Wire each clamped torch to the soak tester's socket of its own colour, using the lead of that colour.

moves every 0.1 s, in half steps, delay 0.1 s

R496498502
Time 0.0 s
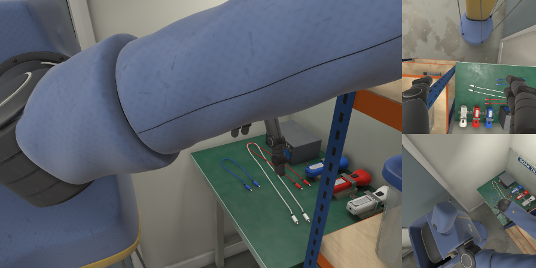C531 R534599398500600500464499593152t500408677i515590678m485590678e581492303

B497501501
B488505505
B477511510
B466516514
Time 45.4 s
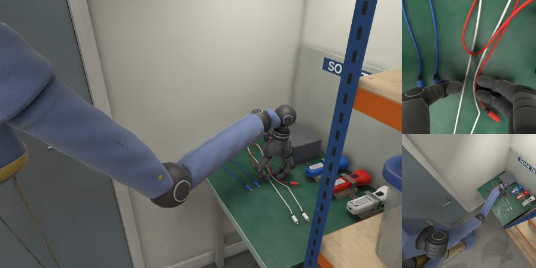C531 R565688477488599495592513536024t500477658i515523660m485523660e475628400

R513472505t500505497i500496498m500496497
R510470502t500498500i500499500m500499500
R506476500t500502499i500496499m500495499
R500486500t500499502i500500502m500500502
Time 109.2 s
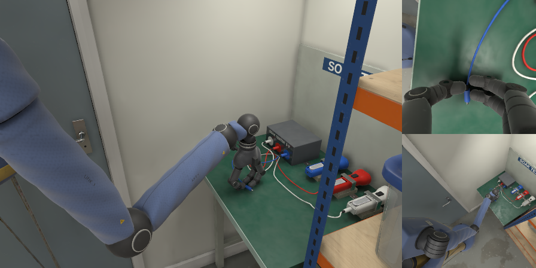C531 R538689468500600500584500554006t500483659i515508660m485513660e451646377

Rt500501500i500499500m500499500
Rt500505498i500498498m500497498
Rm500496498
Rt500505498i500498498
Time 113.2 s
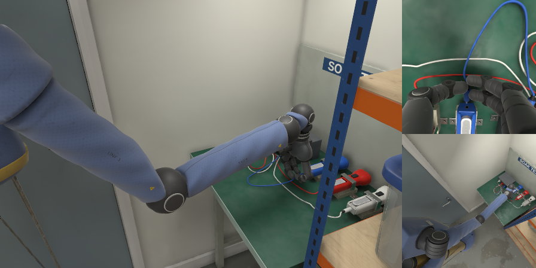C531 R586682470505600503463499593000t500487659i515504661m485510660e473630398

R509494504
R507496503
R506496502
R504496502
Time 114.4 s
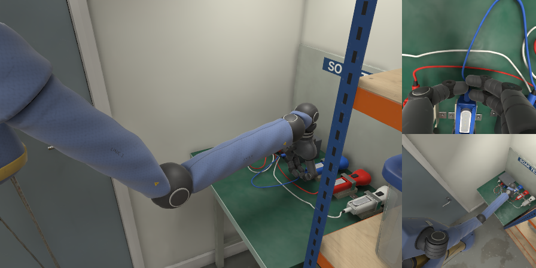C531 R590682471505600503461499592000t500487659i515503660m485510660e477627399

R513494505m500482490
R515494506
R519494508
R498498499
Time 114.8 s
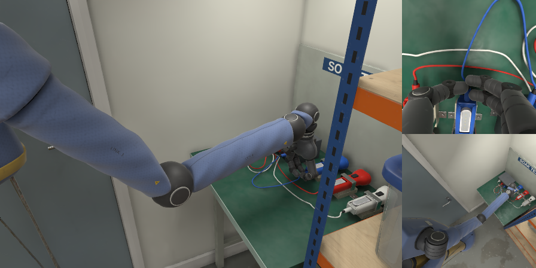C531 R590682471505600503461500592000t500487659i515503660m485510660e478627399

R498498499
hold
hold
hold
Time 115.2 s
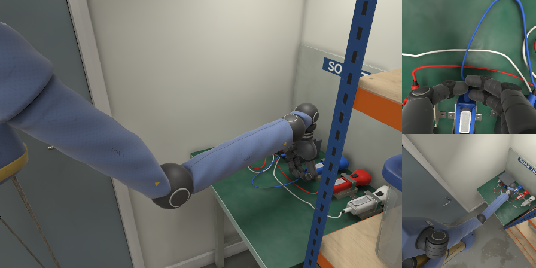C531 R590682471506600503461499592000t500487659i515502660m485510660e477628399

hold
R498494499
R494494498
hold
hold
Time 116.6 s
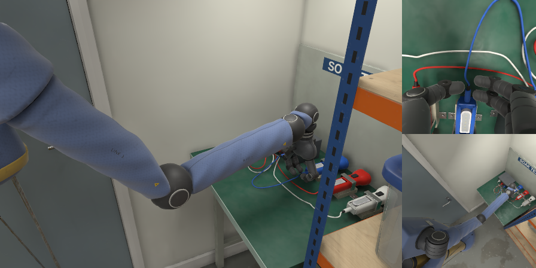C531 R590682471505600503461499592016t500480658i515519660m485518660e476628399

R485466494502498494500t500485500i500515500m500516500
R470444490507500488500t500485501i500515500
R451426482515500478500
R437416474524500469500i500504500
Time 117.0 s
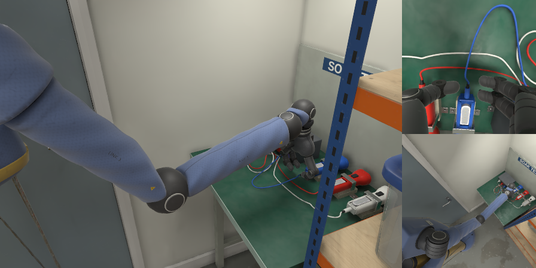C531 R587676470510599505461499592040t500468659i515530660m485530660e472631397

R430420471527500461500
R428426469530500458500t500500499
R430432470531500456500
R431438472530500458500e401544387
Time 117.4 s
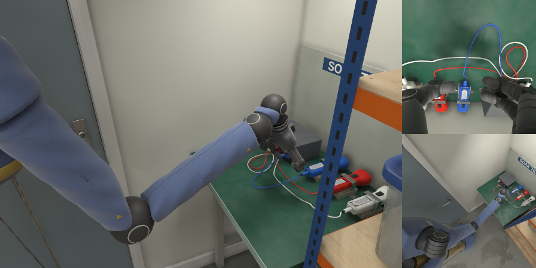C531 R574659465535591524459492591048t500464659i515534660m485534660e448645383

R439448475527500461500e421530382
R447458481524500467500e442518388
R460468486519498475500e463510411
R475480492511498483500e478504443
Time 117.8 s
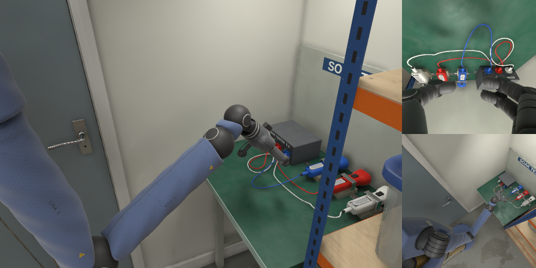C531 R562647460558571539457486589048t500464658i515534660m485534660e431652358

R488490497e487500478
Re494500498
hold
hold
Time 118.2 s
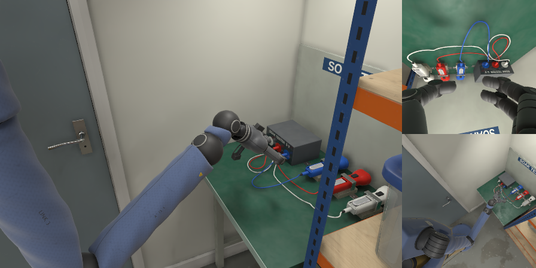C531 R559644459563565543455485588048t500464658i515534660m485534660e429652349

hold
hold
hold
hold
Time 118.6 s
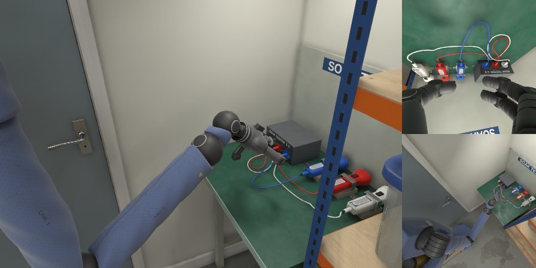C531 R559644459563565543455485588048t500464658i515534660m485534660e429653349

hold
hold
hold
hold
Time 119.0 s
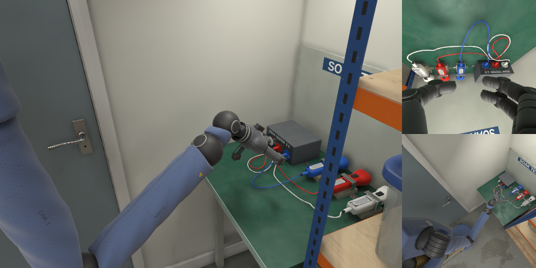C531 R559645459563565543455485588048t500464658i515534660m485534660e429653350

done
